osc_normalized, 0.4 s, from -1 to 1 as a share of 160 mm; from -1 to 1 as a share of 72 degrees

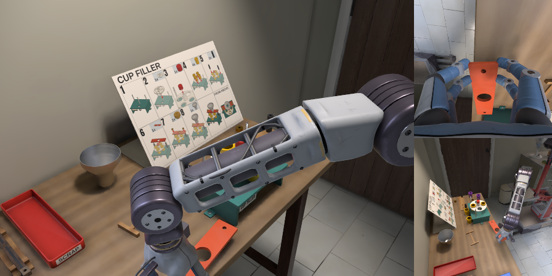R 779 563 39, 3 -14 -99, 99 14 1, 45, tips 18 -30 146, 18 31 146, -18 32 146, -18 -30 146. Base. Camera 445 837 657, 57 -61 -55, -74 -68 -1

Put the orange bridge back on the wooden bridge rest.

[0.000, 0.000, 0.000, 0.000, 0.000, 0.000, 0.52, 0.000, 0.000, 0.000, 0.000, 0.000, 0.000, 0.000, 0.000, 0.000, 0.000, 0.000, 0.000, 0.133, 0.000, 0.000]
